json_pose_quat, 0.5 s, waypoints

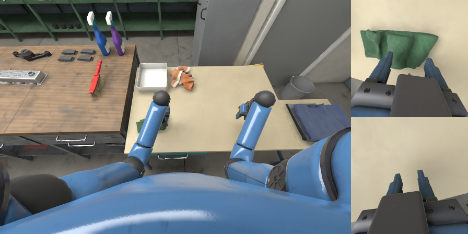R 454 -405 901, 17 -3 -99, -19 -98 0, 35. L 487 66 876, 10 14 -99, 4 -99 -14, 70. Base. Camera 95 -4 1596, 48 -3 -88, -6 -100 0
{"right": {"position": [0.454, -0.405, 0.901], "rotation": [0.007, 0.991, -0.097, 0.086], "gripper": 0.035}, "left": {"position": [0.487, 0.066, 0.876], "rotation": [0.070, -0.996, -0.017, -0.049], "gripper": 0.070}, "base": [0.000, 0.000, 0.000]}

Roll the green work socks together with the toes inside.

{"right": {"position": [0.454, -0.406, 0.901]}, "left": {"position": [0.486, 0.092, 0.869], "rotation": [0.024, -0.999, -0.022, -0.020], "gripper": 0.067}}
